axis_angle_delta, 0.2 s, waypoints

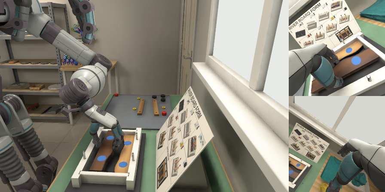R 498 -461 532, 0 0 -100, 100 0 0, 119, tips 21 -14 152, 30 130 154, 6 130 155. L 506 -172 73, 1 0 -100, -100 1 -1, 46, tips 20 -24 153, 34 -93 154, 9 -88 154. Base. Camera 699 -873 561, -5 93 -36, 100 5 -1

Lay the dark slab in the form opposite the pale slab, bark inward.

right position: 0.0 0.0 0.0; thumb: 0.0 0.0 0.0
left position: 0.1 0.0 -1.5; rotation: -0.51 -0.86 0.08 0.1; gripper: 3.1; thumb: 0.2 -2.4 -0.5; index: -0.1 1.2 -0.2; middle: 0.0 1.2 -0.4
base: 0.0 0.0 0.0
